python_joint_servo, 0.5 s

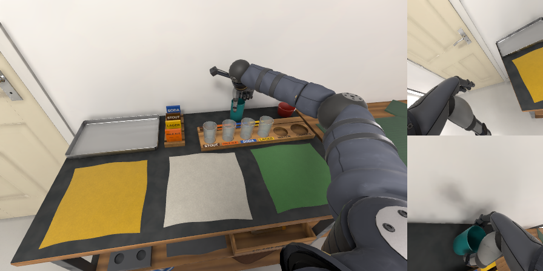R joints 79 56 -79 72 48 -78 74, 647 -500 76, 0 0 -100, 58 -82 0, 61, tips 15 8 124, 23 84 125, 6 84 125, -10 41 66, -21 39 59. L joints 36 68 0 118 70 -99 26, 465 396 226, 0 0 -100, -100 0 0, 96, tips 15 12 123, 21 -106 124, 4 -106 125, -13 -107 122, -28 -104 102. Torso joints 607. Base. Head -29 43. Camera 123 -40 523, 64 -35 -68, -48 -88 0
right.servo_j([1.380, 0.971, -1.373, 1.250, 0.840, -1.367, 1.289])
right.gripper.move(0.061)
right.move_thumb(0.015, 0.008, 0.124)
right.move_index(0.023, 0.084, 0.125)
right.move_middle(0.006, 0.084, 0.125)
right.move_ring(-0.010, 0.041, 0.066)
right.move_little(-0.021, 0.039, 0.059)
left.servo_j([0.621, 1.181, 0.001, 2.064, 1.213, -1.730, 0.460])
left.gripper.move(0.096)
left.move_thumb(0.015, 0.012, 0.123)
left.move_index(0.021, -0.106, 0.124)
left.move_middle(0.004, -0.106, 0.125)
left.move_ring(-0.013, -0.107, 0.122)
left.move_little(-0.028, -0.104, 0.102)
torso.move(0.607)
base.move(0.000, 0.000, 0.000)
head.move(-0.501, 0.752)

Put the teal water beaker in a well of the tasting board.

right.gripper.move(0.037)
right.move_thumb(0.016, 0.023, 0.123)
right.move_index(0.024, 0.076, 0.125)
right.move_middle(0.006, 0.077, 0.125)
right.move_ring(-0.010, 0.041, 0.063)
right.move_little(-0.020, 0.039, 0.057)
head.move(-0.500, 0.752)
